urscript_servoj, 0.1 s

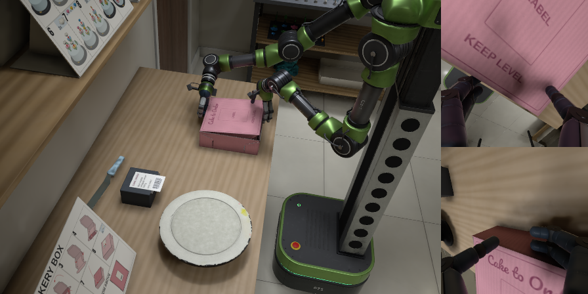R joints -6 40 35 72 -79 71, 680 17 75, 8 50 -86, 10 -86 -49, 45, tips 0 -31 130, 12 31 131, -12 31 131. L joints -34 -4 113 15 -63 160, 435 -54 109, 10 -11 -99, 60 -79 15, 105, tips 0 61 146, 12 -60 147, -12 -61 147. Torso joints 679. Base. Camera 370 1422 1221, 11 -73 -68, -98 -20 5
servoj([-0.1106, 0.6983, 0.6149, 1.2527, -1.3863, 1.2373]) # right
rq_move(165) # right
set_thumb([0.000, -0.031, 0.130]) # right
set_index([0.012, 0.031, 0.131]) # right
set_middle([-0.012, 0.031, 0.131]) # right
servoj([-0.5967, -0.0716, 1.9745, 0.2579, -1.0924, 2.7917]) # left
rq_move(43) # left
set_thumb([0.000, 0.061, 0.146]) # left
set_index([0.012, -0.060, 0.147]) # left
set_middle([-0.012, -0.061, 0.147]) # left
set_torso([0.679])
set_base([0.000, 0.000, 0.0000])

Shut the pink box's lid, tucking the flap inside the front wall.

servoj([-0.1111, 0.6899, 0.6291, 1.2537, -1.3819, 1.2442]) # right
set_thumb([0.000, -0.031, 0.129]) # right
set_index([0.012, 0.030, 0.131]) # right
set_middle([-0.012, 0.030, 0.131]) # right
servoj([-0.6300, -0.0768, 1.9794, 0.2233, -1.1283, 2.8233]) # left
rq_move(47) # left
set_thumb([0.000, 0.062, 0.146]) # left
set_index([0.012, -0.055, 0.147]) # left
set_middle([-0.012, -0.060, 0.146]) # left
